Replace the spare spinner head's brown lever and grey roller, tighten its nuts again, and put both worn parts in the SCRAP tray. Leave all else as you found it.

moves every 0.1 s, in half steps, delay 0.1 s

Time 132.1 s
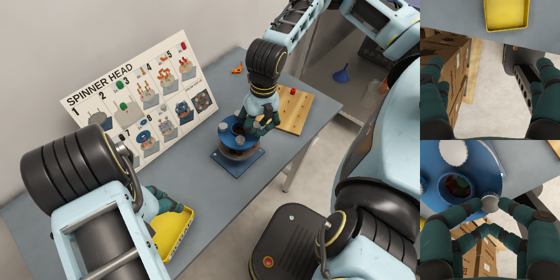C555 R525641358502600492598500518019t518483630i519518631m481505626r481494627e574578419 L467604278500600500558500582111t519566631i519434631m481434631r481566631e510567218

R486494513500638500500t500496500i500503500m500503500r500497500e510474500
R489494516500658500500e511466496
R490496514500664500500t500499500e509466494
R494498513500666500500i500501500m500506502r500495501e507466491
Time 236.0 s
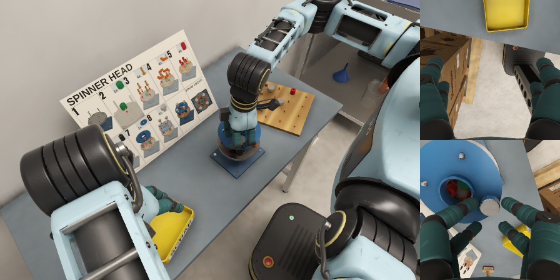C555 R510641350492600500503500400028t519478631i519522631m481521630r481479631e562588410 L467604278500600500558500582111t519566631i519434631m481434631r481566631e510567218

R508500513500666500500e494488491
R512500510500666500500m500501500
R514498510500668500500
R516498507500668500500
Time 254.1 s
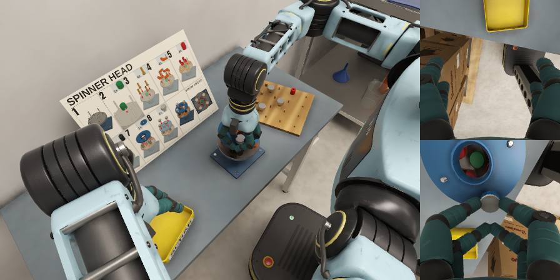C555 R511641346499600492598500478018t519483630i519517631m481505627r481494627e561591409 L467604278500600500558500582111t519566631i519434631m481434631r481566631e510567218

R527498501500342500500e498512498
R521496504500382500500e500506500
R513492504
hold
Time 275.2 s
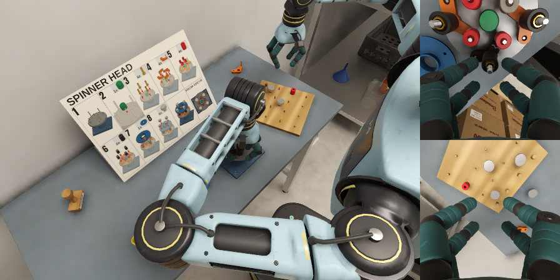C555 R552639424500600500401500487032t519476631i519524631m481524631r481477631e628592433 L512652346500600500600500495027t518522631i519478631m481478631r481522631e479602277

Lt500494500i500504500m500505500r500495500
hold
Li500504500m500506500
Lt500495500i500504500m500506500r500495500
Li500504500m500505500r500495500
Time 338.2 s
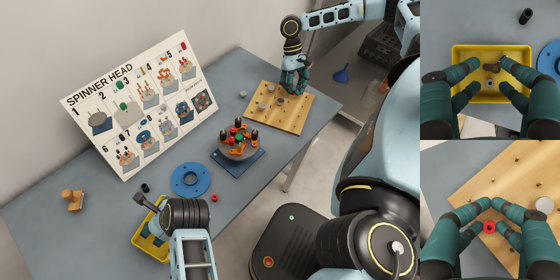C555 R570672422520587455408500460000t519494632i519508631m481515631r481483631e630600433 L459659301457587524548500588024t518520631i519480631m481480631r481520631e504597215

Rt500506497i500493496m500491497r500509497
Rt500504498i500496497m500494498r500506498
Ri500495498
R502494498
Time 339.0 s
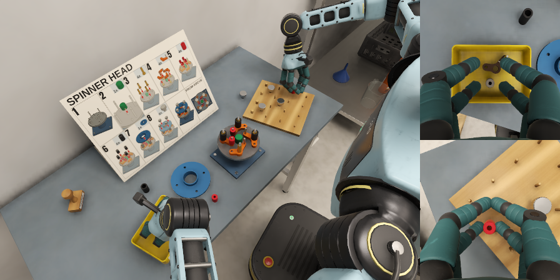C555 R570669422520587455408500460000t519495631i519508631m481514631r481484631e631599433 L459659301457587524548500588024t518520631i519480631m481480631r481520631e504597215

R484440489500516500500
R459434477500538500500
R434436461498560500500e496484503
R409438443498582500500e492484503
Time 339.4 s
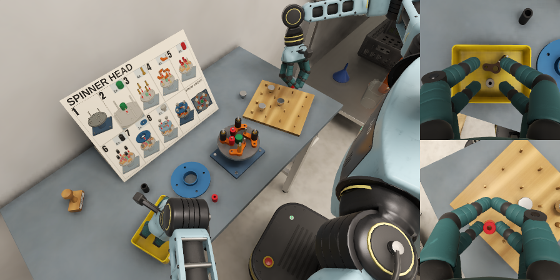C555 R564660420513587453403500475000t519495631i519508631m481514631r481484631e632597432 L459659301457587524548500588024t518520631i519480631m481480631r481520631e504597215

R394440427498598500500t500502499e492486501
R389440412498606500500e494486503
R389440399498612502500
R393440389498612502500
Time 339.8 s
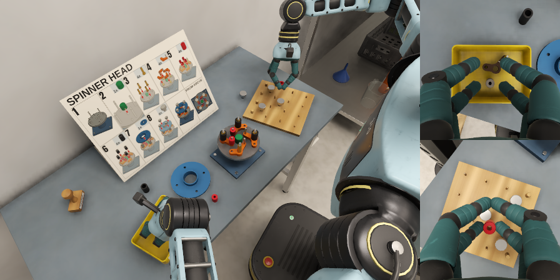C555 R547651408488588454404501527000t519495631i519508631m481514631r481484631e630595433 L459659301457587524548500588024t518520631i519480631m481480631r481520631e504597215

R398440378498614502500
R404440366498612502500
R408444356497612505500e398462508
R413454349497610505500e356456501
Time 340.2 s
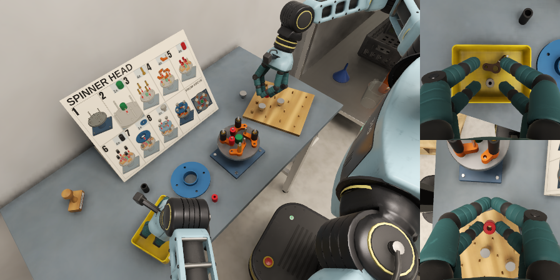C555 R532643392467588467431500572000t519495631i519508631m481514631r481484631e625593434 L459659301457587524548500588024t518520631i519480631m481480631r481520631e504597215

R421464349497604507500i500497499e325452484
R439476369497586507500e330456470
R456484398499564506500
R475490437499540506500
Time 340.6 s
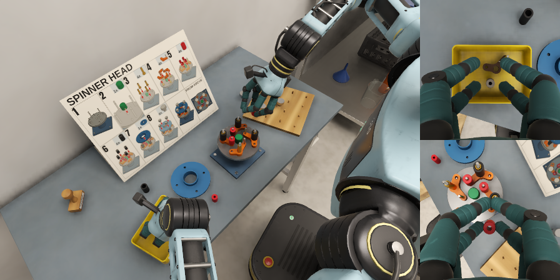C555 R519638369453588491481500598000t519495631i519508631m481514631r481484631e596585432 L459659300457587524548500588024t518520631i519480631m481480631r481520631e504597215

hold
R498498488
hold
hold
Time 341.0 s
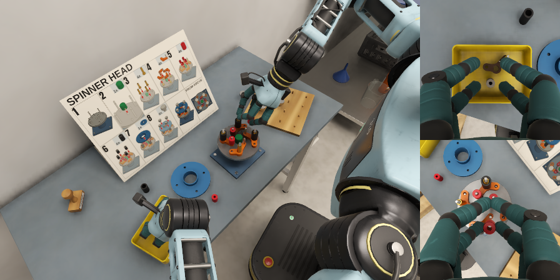C555 R517637366451587495489500599000t519495631i519508631m481514631r481484631e590583429 L459659300457587524548500588024t518520631i519480631m481480631r481520631e504597215

R502500500
hold
R498504500
R494510501
R490522502500498498500
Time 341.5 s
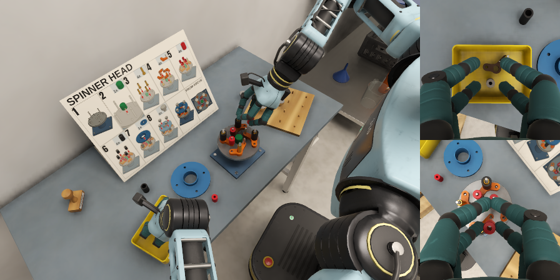C555 R517638365451587495489500599000t519495631i519508631m481514631r481484631e589584429 L459659300457587524548500588024t518520631i519480631m481480631r481520631e504597215

R486532502
R488540502
R492544501
R500548500
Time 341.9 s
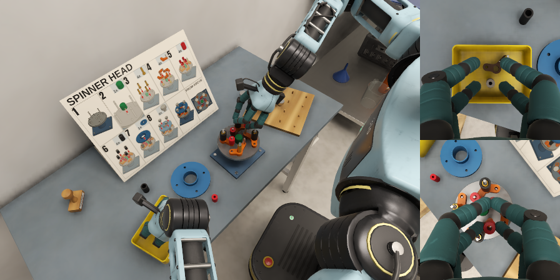C555 R514644366452587494489500599000t519495631i519508631m481514631r481484631e587587429 L459659300457587524548500588024t518520631i519480631m481480631r481520631e504597215

R502548500
R504542499
R502530500e496512499
R502518500e498504500
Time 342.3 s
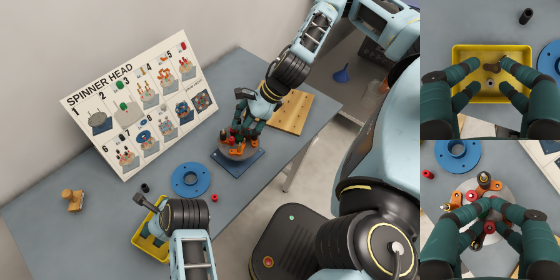C555 R514650366452587494488500599000t519495631i519508631m481514631r481484631e587590429 L459659300457587524548500588024t518520631i519480631m481480631r481520631e504597215

hold
hold
hold
hold
hold
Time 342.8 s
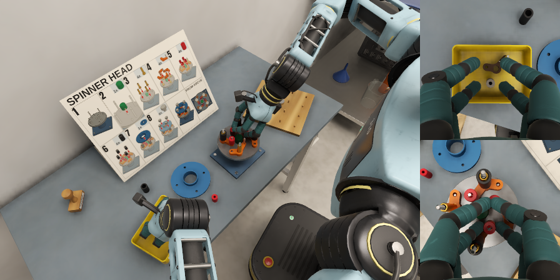C555 R514652366452587494488500599000t519495631i519508631m481514631r481484631e586590429 L459659300457587524548500588024t518520631i519480631m481480631r481520631e504597215

hold
R505500503
hold
hold
Rt500502499
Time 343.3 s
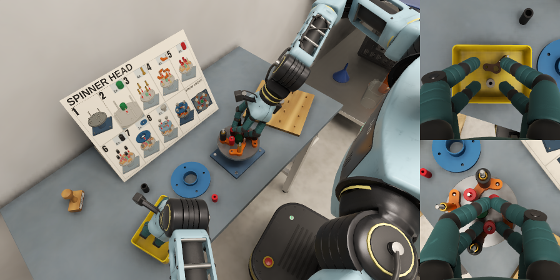C555 R514652366452587494489500599000t519495631i519508631m481514631r481484631e587590429 L459659300457587524548500588024t518520631i519480631m481480631r481520631e504597215

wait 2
Rt500500499i500498499m500496499r500504499
Rt500493500i500505500m500500499r500501500
Rt500486500i500511500m500505500r500497500
Rt500485500i500513500m500506500r500496500
Rm500506501r500496500
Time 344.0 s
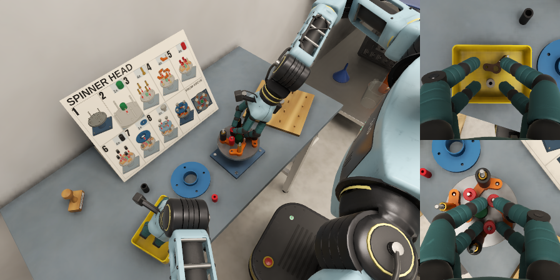C555 R514652366452587494489500599011t519486631i519514631m481516631r481483631e587590429 L459659300457587524548500588024t518520631i519480631m481480631r481520631e504597215

Rt500495500m500503500r500497500
Ri500505501m500501500
R504498501r500499500 L505498503500502500500
R504494501i500504501r500501500 L508500513500514500500
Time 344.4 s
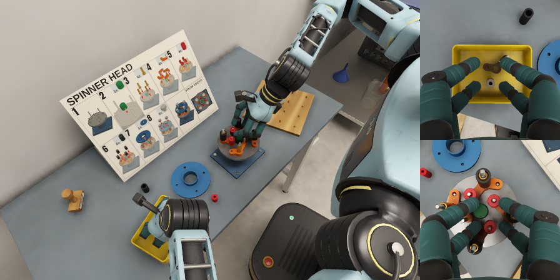C555 R514652366452587494488500599024t519479631i519519630m481520631r481479631e587590429 L459659300457587524548500587024t518520631i519480631m481480631r481520631e504597215

R502486502t500501500r500501500 L517502526500532500500
R502466502i500503501 L533504547500562500500
R504448501i500501501 L550508564500592500500
R510434512500504498500i500499500 L570510577500616500500
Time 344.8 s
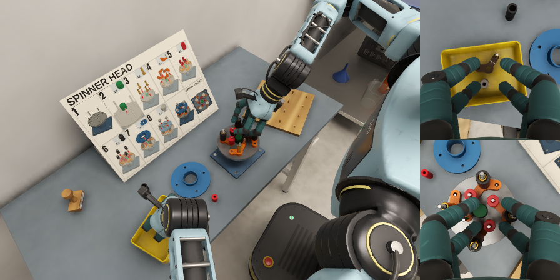C555 R515648366452587494489500599026t519480631i519522631m481520631r481480631e587589429 L463660306465587534569500572024t518520631i519480631m481480631r481520631e504597216

R519432527501508494500i500498500 L585512581500632500500
R536446557502514486500e551468515 L599510578502640500500
R553462586500520478500e572478520 L606510573502644500500
R568480612501524471500e591486523 L611510564504640499500
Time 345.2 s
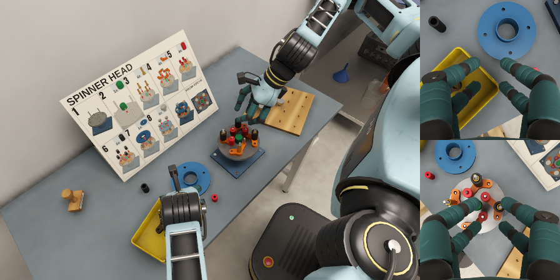C555 R518639371455589497493500600025t519480631i519521631m481520631r481480631e591585430 L475662317491588547598500519024t518520631i519480631m481480631r481520631e500596218

R577492627500528467500e599496521 L609508554504632499500
R580500634498530464500 L594504541504608497500
R581502638498532464500 L572502528502580498500
R583502638495532462500 L545502516500548498500
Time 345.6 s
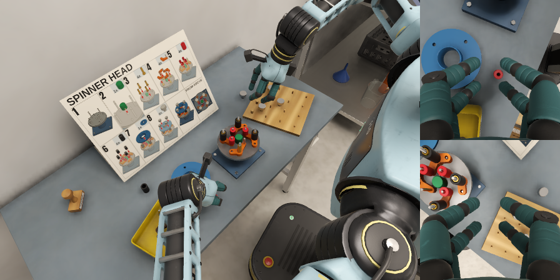C555 R531638393472596502509501600024t519480631i519521631m481520631r481480631e610584434 L493663325525587542586500449024t518520631i519480631m481480631r481520631e491594229

R583502638495532462500
R580502634494530465500 L511500502
R574502625494528466500
R560504603495524472500
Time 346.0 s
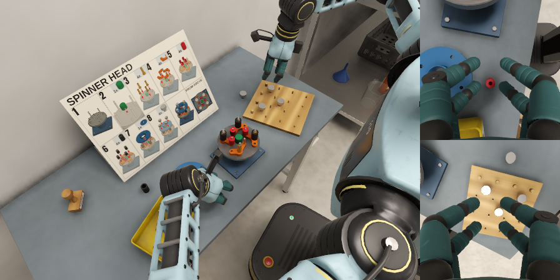C555 R543638414491600501526501597024t519480631i519521631m481520631r481480631e622587434 L496663326529587539581500441024t518520631i519480631m481480631r481520631e489594232

R546502577496518478500
R529502548
hold
hold
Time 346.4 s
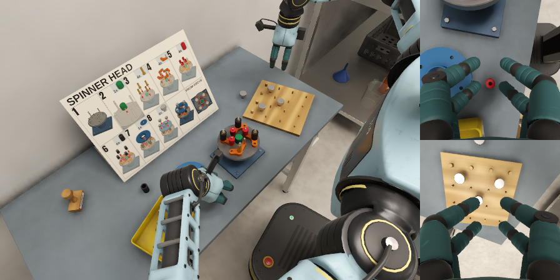C555 R549639423500600499533501594024t519480631i519521631m481520631r481480631e625588434 L496663326529587539581500441024t518520631i519480631m481480631r481520631e489594232

hold
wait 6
L502502498
R500500498 L502510498
L502524498502502500500
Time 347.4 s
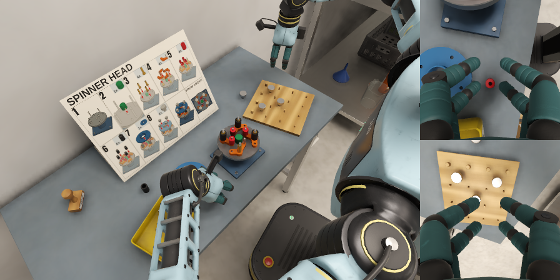C555 R549639424500600500533500594024t519480631i519521631m481520631r481480631e625588434 L496663326529587539581500441024t518520631i519480631m481480631r481520631e489594232

L502540498
R502498498 L502550498
L500554498
L502544498
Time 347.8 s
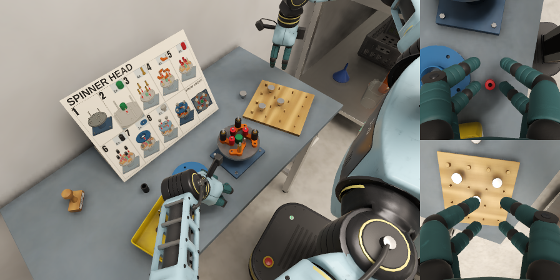C555 R549639424500600500533500594024t519480631i519521631m481520631r481480631e625588434 L496669326530587540580500440024t518520631i519480631m481480631r481520631e488596233

L502530498
L502516498
hold
hold
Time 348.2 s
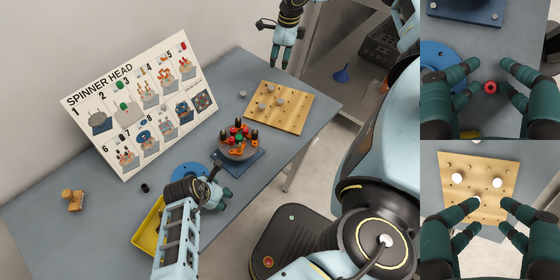C555 R549639423500600500533500594024t519480631i519521631m481520631r481480631e625588434 L496674326530587540580500440024t518520631i519480631m481480631r481520631e487597234

hold
hold
Lt500495500i500505500m500506500r500495500
hold
L502498500500498500500t500495500i500505500m500506500r500495500
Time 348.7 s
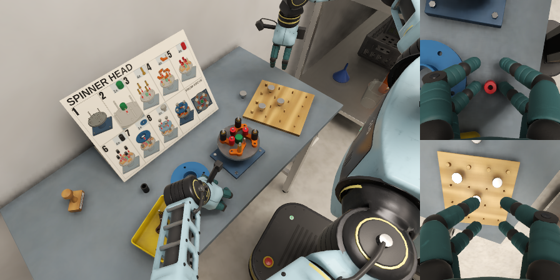C555 R549639423500600500533500594024t519480631i519521631m481520631r481480631e625588434 L496675326530587540580500440017t518517631i519483631m481483631r481518631e487597234

Lt500495500i500506500m500506500r500495500
Lt500495500i500505500m500506500r500495500
Lt500495500i500505500m500501499r500500499
Lt500495500i500506500r500500499
